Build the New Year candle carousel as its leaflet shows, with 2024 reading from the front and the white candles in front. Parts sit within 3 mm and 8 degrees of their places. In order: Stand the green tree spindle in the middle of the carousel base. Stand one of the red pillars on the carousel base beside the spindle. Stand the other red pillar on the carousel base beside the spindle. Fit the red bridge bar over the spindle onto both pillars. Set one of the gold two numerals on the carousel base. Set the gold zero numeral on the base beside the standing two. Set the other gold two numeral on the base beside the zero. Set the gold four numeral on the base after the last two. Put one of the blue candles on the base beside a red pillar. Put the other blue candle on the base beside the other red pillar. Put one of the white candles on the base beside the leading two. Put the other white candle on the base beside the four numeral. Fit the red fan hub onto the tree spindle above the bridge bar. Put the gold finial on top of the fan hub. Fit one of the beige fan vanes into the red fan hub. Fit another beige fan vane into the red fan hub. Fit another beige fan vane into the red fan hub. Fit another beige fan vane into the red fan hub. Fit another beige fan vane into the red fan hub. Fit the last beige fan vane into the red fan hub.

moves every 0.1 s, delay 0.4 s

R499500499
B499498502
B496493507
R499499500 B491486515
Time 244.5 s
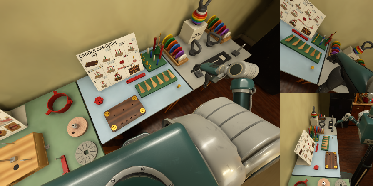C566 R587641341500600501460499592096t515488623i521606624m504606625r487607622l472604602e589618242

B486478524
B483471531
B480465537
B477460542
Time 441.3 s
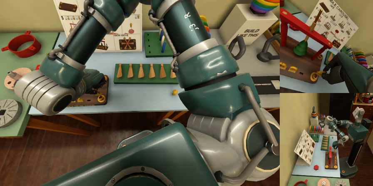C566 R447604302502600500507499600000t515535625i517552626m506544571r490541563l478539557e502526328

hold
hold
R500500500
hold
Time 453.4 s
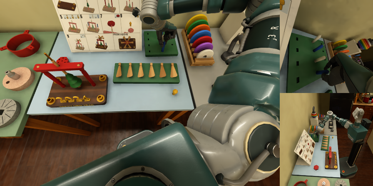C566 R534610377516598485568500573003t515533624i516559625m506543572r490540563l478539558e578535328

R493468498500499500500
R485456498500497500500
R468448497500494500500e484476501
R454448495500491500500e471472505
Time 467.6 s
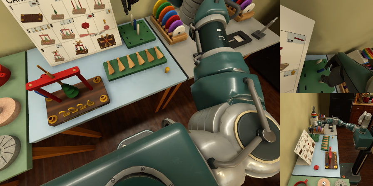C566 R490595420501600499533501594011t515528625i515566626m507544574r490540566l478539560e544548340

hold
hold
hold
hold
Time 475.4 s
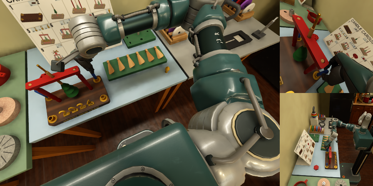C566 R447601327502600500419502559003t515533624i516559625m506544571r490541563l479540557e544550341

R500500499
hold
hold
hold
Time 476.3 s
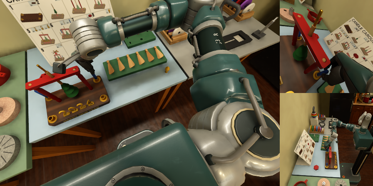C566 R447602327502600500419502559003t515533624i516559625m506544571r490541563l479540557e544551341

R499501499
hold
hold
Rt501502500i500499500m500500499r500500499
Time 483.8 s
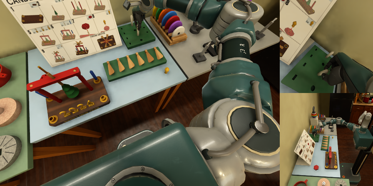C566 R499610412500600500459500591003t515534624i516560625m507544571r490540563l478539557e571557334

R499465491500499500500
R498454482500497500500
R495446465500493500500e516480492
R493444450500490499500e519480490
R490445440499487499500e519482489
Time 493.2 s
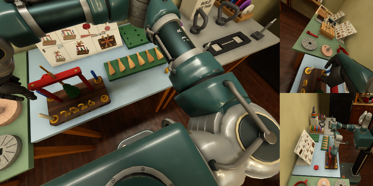C566 R416573295502600498400502503012t515528625i515566625m507544574r491540566l479539559e508537334

R529465557499520500500e535486501
R529480557499519500500e534492501
R529492557499519500500
R529499557498520501500
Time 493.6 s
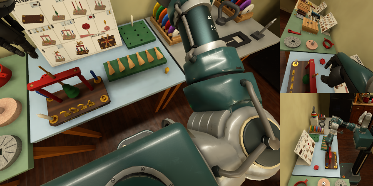C566 R429552319500600494405502531012t515528625i515566625m507544574r491540566l479539559e525529337

R529501557499520501500
R529501556499519501500
R529500556499519501500e522504499
R529500556499519502500e518502499
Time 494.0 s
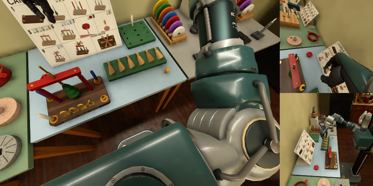C566 R441549343497600491417502556012t515528625i515566625m507544574r491540566l479539559e539528337

R529500556500520502500e516503499
R529504556500520502500e512505500
R529511556500520502500e511508500
R529526556500519502500
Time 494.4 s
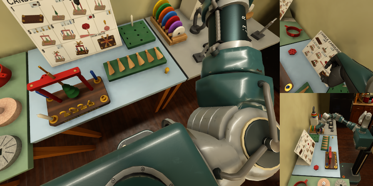C566 R452549364493599491433502574012t515528625i515566625m507544574r491540566l479539559e548530337

R530541556500519502500
R530551556500519502500
R529554556500520502500
R528555555500520502500e497523503
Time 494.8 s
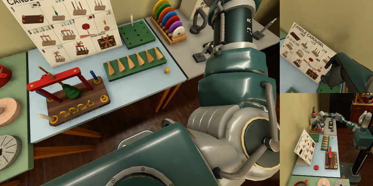C566 R466556391487599493459501591012t515528625i515566625m507544574r491540566l479539559e553534337

R528555555501520502500e492522503
R528554554501519502500e484523504
R525552550501517502500
R519542537501514501500
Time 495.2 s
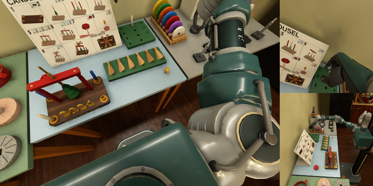C566 R477576411483598495482502598012t515528625i515566625m507544574r491540566l479539559e554544338

R512527523502509501500
R505512510
R501503502501501500500
R498499498
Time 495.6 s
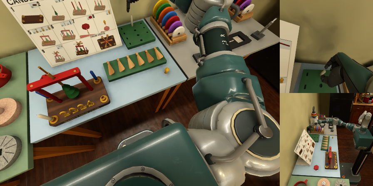C566 R488597432480598500506501600012t515528625i515566625m507544574r491540566l479539559e547553340

hold
hold
hold
hold
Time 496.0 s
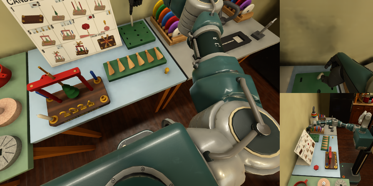C566 R490600435479598502510500600012t515528625i515566625m507544574r491540566l479539559e544555340

hold
R499498498
hold
R499498498
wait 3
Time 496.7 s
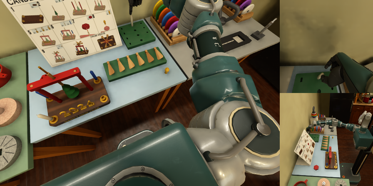C566 R489600435479598502510500600012t515528625i515566625m507544574r491540566l479539559e544555340

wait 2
R501503497500501500500
R501509496
R501518497
R500522497t500504500i500498500
R499520498t500505500i500496500
R499513498i500496500
R499505498t500502499i500499499
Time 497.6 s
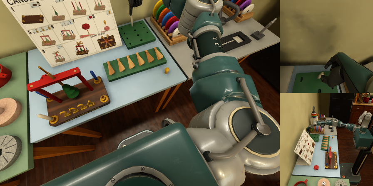C566 R490603435479598502511500599012t515528625i515566625m507544574r491540566l479539559e545556340

R500501498t500503499i500498499m500500498r500500498l500500499
Rt500501500i500499500m499500500r499500500l500500501
Rt500502500i500498500m500500499r500500499l500500499
Rt500502501i500499501m500500501r500500501l500500501
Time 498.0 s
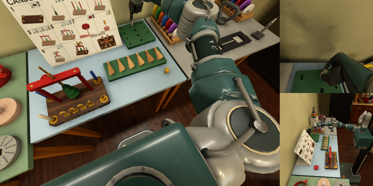C566 R490610435479598502510500599006t515532624i516562625m507544574r491540566l479539559e545559340

Rt500504500i500497500
Rt500502499i500499499l501500500
Rt500501499i500499499m500500498r500500498l500500498
Rt500503499i501497499m500500497r500500497
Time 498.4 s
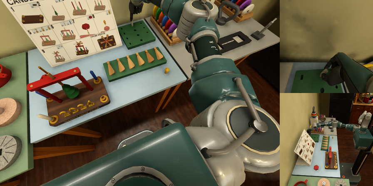C566 R490610435479598502510500599003t515534624i516561625m507544574r490540566l479539559e545559340

Ri500497500l500500498
Rm500499498
Rr500501499l500501499
R500498498m500500499
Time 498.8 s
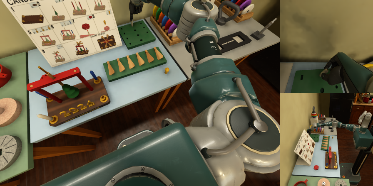C566 R490610435479598502510500599003t515535624i516561625m507544573r490540565l479539559e545560340

R500491498
R499481497
R498470491500498500500e507484500
R496465483500495500500
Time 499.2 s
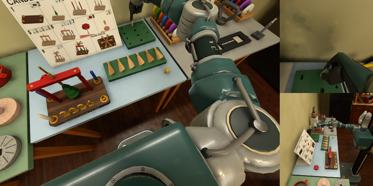C566 R490610435479598502510500599002t515535624i515561625m507543571r490541563l479540557e545559340

R493472467500491500500
R489485452500487500500
R487495441500484500500
R486498438500483500500
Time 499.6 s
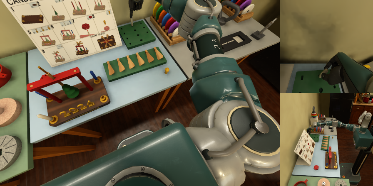C566 R489601433479598502509500600002t515535624i515561625m507544570r490541563l478540557e549553340

R486500436499482500500
R485500436499482500500e525500491
R485500436499482500500e521498492
R485500436499482500500
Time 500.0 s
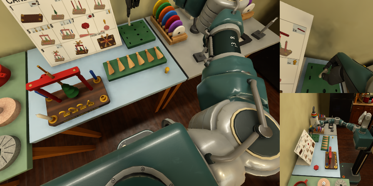C566 R485595413479598499490499599002t515535624i515561625m507544570r490541563l478540557e564552336

R485501436499482500500
R485500436499482500500
R484499436499481500500
R485499437499481500500e505499498
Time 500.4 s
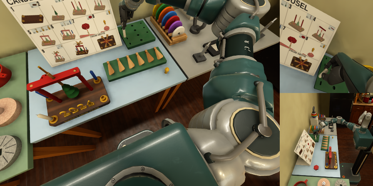C566 R478597385481598493463499593002t515535624i515561625m507544570r490541563l478540557e573553333

R485500437499482500500e501498500
R485500437499482500500e497500501
R485499437500482500500e493500504
R485499437500482500500e490499505
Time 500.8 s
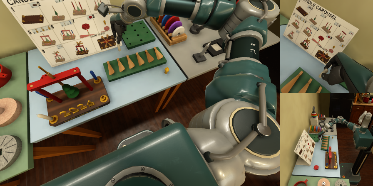C566 R473596362483598489443500582002t515535624i515561625m507544570r490541563l478540557e576553331

R485500437499483500500
R485500437499483500500
R486500439500483500500
R487502444500484500500
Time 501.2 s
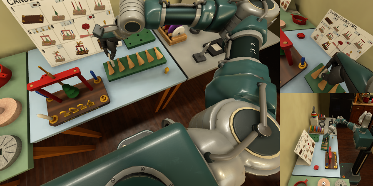C566 R466596333488598485422500563002t515535624i515561625m507544570r490541563l478540557e573553333

R490507457499488500500e479501507
R493511472499492500500
R497508486
hold
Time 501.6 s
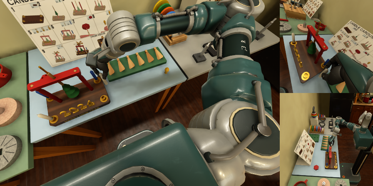C566 R461597311491598482411500545002t515535624i515561625m507544570r490541563l478540557e563554337

hold
hold
R499500499
hold
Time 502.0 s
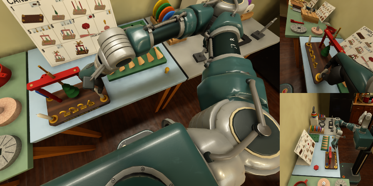C566 R459600301493598481407501536002t515535624i515561625m507544570r490541563l478540557e559554338

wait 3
R500501499
hold
R500501499
hold
hold
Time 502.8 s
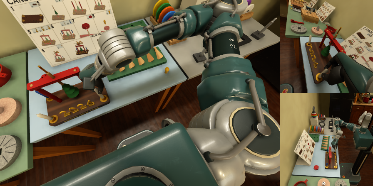C566 R459600301493598481407501536002t515535624i515561625m507544570r490541563l478540557e559554338

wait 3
R499502500502500502500
R500504501503500503500
R500504500502500503500
R500504499
R499504499
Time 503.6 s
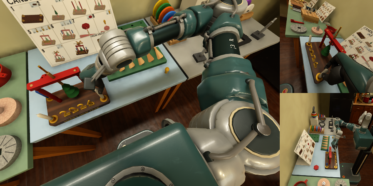C566 R459600302492598481407499536002t515535624i515561625m507544570r490541563l478540557e560555338

R499504499
R499503498
hold
hold
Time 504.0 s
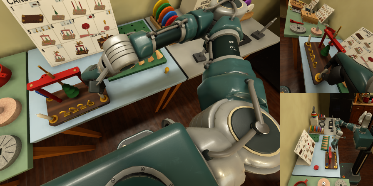C566 R459602302490598483407496536002t515535624i515561625m507544570r490541563l478540557e561557338

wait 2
R500502499
R500504499
R500506499
R499506499
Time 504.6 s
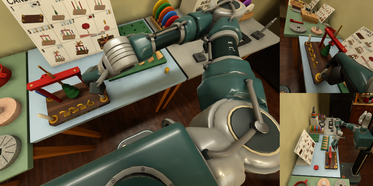C566 R459603302490598483407496536002t515535624i515561625m507544570r490541563l478540557e561557338

hold
hold
hold
Rt500501500i500498500
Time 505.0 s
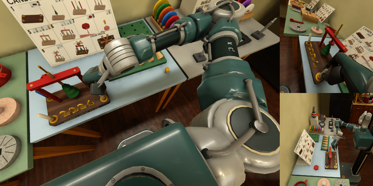C566 R459605302490598483407496536002t515535624i515561625m507544570r490541563l478540557e561559337

Rt499500500i500499500
Rt500499500i500501500
Rt500498500i500502500
Rt501498500i500503500
